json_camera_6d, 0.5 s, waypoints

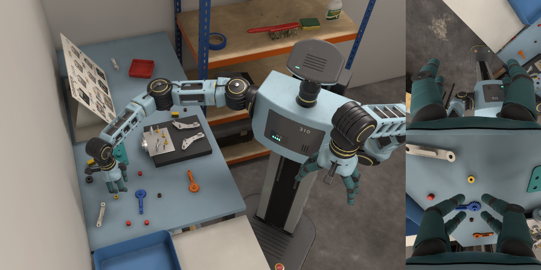R -305 185 1535, 16 62 77, -8 -77 64, 27, tips 18 -22 131, 19 22 131, -19 22 131, -19 -22 131. L 304 118 1017, -2 65 76, -86 -39 31, 112, tips 19 66 131, 19 -66 131, -19 -66 131, -19 66 131. Base. Camera 1375, 2 -65 -76
{"right": {"position": [-0.305, 0.185, 1.535], "rotation": [-0.983, 0.170, 0.074, -0.085, -0.765, 0.638], "gripper": 0.027, "thumb": [0.018, -0.022, 0.131], "index": [0.019, 0.022, 0.131], "middle": [-0.019, 0.022, 0.131], "ring": [-0.019, -0.022, 0.131]}, "left": {"position": [0.304, 0.118, 1.017], "rotation": [-0.503, 0.651, -0.568, -0.864, -0.395, 0.313], "gripper": 0.112, "thumb": [0.019, 0.066, 0.131], "index": [0.019, -0.066, 0.131], "middle": [-0.019, -0.066, 0.131], "ring": [-0.019, 0.066, 0.131]}, "base": [0.000, 0.000, 0.000]}

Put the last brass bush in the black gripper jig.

{"right": {"position": [-0.315, 0.225, 1.574], "rotation": [-0.987, 0.148, 0.068, -0.070, -0.762, 0.644], "gripper": 0.027, "thumb": [0.018, -0.021, 0.131], "index": [0.019, 0.022, 0.131], "middle": [-0.019, 0.022, 0.131], "ring": [-0.019, -0.021, 0.131]}, "left": {"position": [0.305, 0.117, 1.017], "rotation": [-0.503, 0.651, -0.568, -0.864, -0.394, 0.313], "gripper": 0.112, "thumb": [0.019, 0.066, 0.131], "index": [0.019, -0.066, 0.131], "middle": [-0.019, -0.066, 0.131], "ring": [-0.019, 0.066, 0.131]}, "base": [0.000, 0.000, 0.000]}
